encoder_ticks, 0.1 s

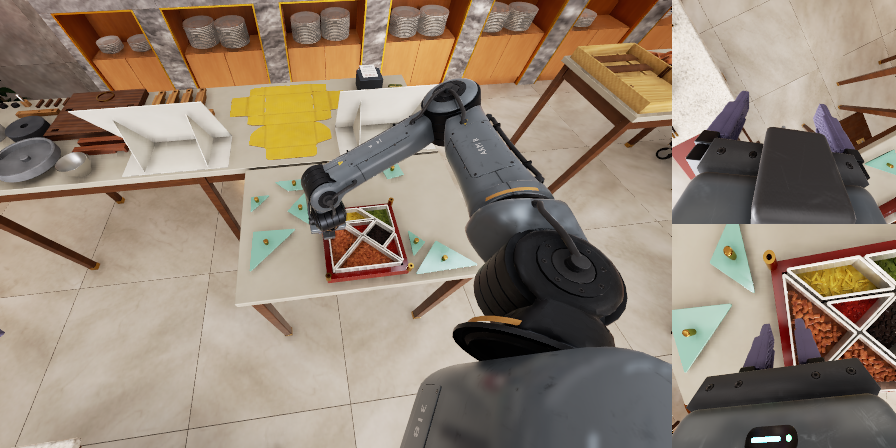R joints 86 65 -112 117 -73 -34 14, 415 -400 96, 23 -29 -93, -79 -62 0, 32. L joints 55 -1 -2 62 0 -87 2, 774 227 284, 50 0 -87, 0 -100 0, 94. Torso joints 457. Base. Head -61 58. Camera 193 -60 776, 25 -46 -85, -88 -48 0
3028,2785,775,3376,1220,1658,2203,32,2668,2037,2029,2759,2052,1058,2067,94,457,0,0,2048,1352,2712

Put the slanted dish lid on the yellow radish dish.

3040,2801,797,3277,1285,1708,2000,32,2669,2037,2029,2758,2052,1058,2067,94,457,0,0,2048,1353,2712
